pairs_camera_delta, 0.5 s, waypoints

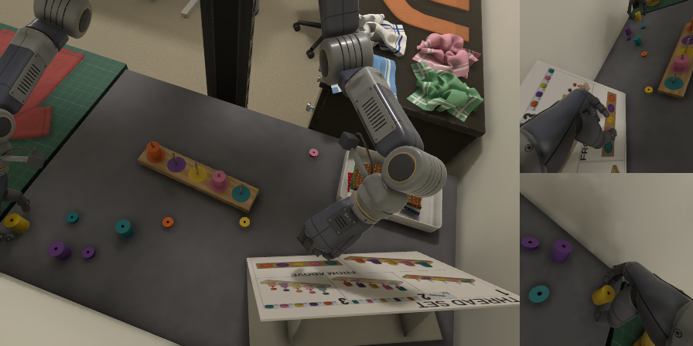R -545 109 703, -10 52 85, -25 82 -52, 54, tips 15 12 124, 24 81 125, 6 82 125, -10 40 66, -21 40 59. L 109 122 625, -5 39 92, 85 -47 25, 14, tips 15 -26 125, 15 -67 125, 6 -43 74, -10 -40 66, -21 -39 59. Base. Camera 740, 9 -49 -87

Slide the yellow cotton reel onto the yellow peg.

R: position x=+0 y=+0 z=+0 rotation rx=+0.0 ry=+0.0 rz=+0.0 grip=-12 thumb thumb_x=+0 thumb_y=+7 thumb_z=+0 index index_x=+0 index_y=-7 index_z=+0 middle middle_x=+0 middle_y=-7 middle_z=+0 ring ring_x=+0 ring_y=+0 ring_z=+0 little little_x=+0 little_y=+0 little_z=+0 | L: position x=+0 y=+0 z=+0 grip=+1 thumb thumb_x=+0 thumb_y=+0 thumb_z=+0 index index_x=+0 index_y=+0 index_z=+0 middle middle_x=+0 middle_y=+0 middle_z=+0 ring ring_x=+0 ring_y=+0 ring_z=+0 little little_x=+0 little_y=+0 little_z=+0 | base forward=+0 left=+0 turn_left=+0.0
